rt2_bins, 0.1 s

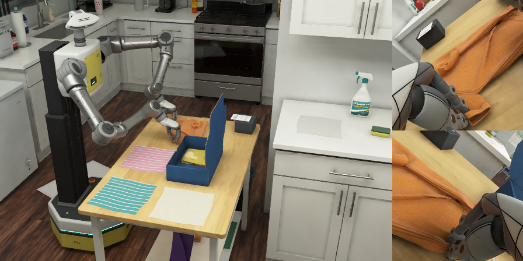R 619 -91 18, 5 0 -100, 100 5 5, 0, tips 17 39 136, 26 55 136, 7 54 137, -11 52 131. L 540 125 18, 6 1 -100, -100 -5 -6, 0, tips 17 -40 135, 26 -54 136, 6 -53 137, -11 -52 131. Base. Camera 1223 -2333 1245, -19 87 -45, 98 21 0

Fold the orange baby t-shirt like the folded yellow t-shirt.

0 128 128 128 128 129 128 255 128 128 128 128 128 128 128 128 128 128 128 128 128 128 129 128 128 128 255 128 128 128 128 128 128 128 128 128 128 128 128 128 128 128
